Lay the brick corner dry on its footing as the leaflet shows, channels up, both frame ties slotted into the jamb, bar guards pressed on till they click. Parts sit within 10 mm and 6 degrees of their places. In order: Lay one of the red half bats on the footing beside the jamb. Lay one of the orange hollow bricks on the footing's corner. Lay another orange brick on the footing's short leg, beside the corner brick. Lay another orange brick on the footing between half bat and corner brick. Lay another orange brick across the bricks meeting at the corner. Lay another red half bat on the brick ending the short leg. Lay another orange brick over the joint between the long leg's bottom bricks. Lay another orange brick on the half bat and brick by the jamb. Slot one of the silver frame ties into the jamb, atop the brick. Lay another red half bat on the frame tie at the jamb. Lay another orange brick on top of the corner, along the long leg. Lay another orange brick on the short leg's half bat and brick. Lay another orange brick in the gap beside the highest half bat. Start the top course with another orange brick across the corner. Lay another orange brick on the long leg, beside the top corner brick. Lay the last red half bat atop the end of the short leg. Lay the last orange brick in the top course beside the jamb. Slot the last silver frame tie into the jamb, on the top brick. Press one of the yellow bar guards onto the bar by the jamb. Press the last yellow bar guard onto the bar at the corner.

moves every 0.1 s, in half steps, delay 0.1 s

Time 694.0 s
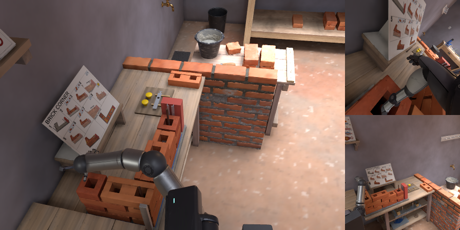C546 R389770435479598501506500600080t513472592i518607592m503607594r490608590e469708393

B498495499
B496488498
B494482497
R504498504 B492475496
B490470496
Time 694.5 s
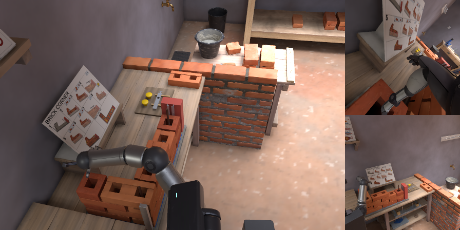C546 R392770442479598501507500600080t513472592i518607592m503607594r490608590e472708400

B488464495
B486459494
B484453493
B483448492
B481444491
